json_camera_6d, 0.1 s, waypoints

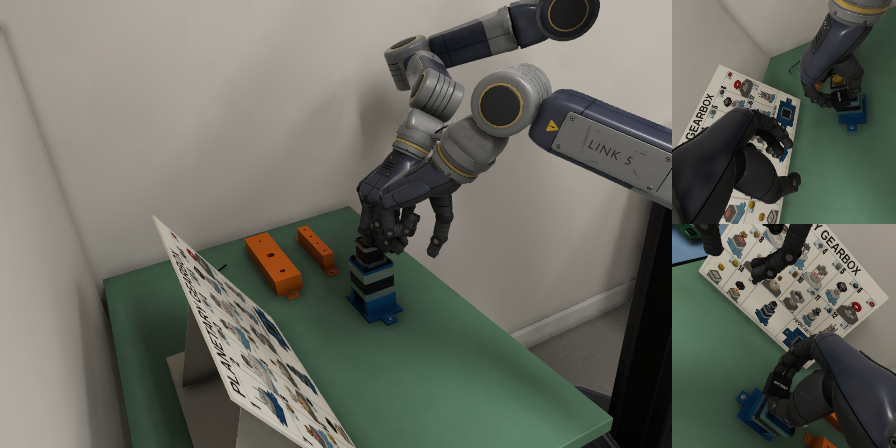R 90 24 871, 9 88 47, -82 33 -47, 26, tips 15 25 125, 24 66 126, 7 67 125, -10 42 56, -22 42 51. L 107 27 714, 9 88 47, 87 16 -46, 30, tips 15 -24 124, 24 -70 125, 6 -69 125, -10 -40 66, -21 -40 60. Base. Camera 607, -9 -88 -47
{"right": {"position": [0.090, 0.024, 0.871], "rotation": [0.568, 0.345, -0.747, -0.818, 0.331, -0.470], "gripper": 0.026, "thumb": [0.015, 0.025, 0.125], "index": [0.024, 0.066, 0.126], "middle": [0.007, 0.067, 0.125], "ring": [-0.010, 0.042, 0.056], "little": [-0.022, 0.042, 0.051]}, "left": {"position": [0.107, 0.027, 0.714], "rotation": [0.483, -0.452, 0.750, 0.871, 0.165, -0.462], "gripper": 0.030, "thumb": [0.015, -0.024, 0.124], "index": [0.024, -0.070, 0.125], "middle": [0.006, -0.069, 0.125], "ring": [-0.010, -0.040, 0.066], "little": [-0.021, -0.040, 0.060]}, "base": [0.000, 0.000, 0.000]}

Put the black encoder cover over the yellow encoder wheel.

{"right": {"position": [0.059, -0.004, 0.906], "rotation": [0.459, 0.384, -0.801, -0.884, 0.284, -0.370], "gripper": 0.012, "thumb": [0.016, 0.036, 0.122], "index": [0.023, 0.059, 0.124], "middle": [0.006, 0.064, 0.124], "ring": [-0.010, 0.042, 0.056], "little": [-0.021, 0.041, 0.051]}, "left": {"position": [0.107, 0.027, 0.715], "rotation": [0.481, -0.453, 0.751, 0.873, 0.163, -0.460], "gripper": 0.031, "thumb": [0.015, -0.024, 0.124], "index": [0.024, -0.070, 0.125], "middle": [0.006, -0.069, 0.125], "ring": [-0.010, -0.040, 0.066], "little": [-0.022, -0.039, 0.059]}, "base": [0.000, 0.000, 0.000]}
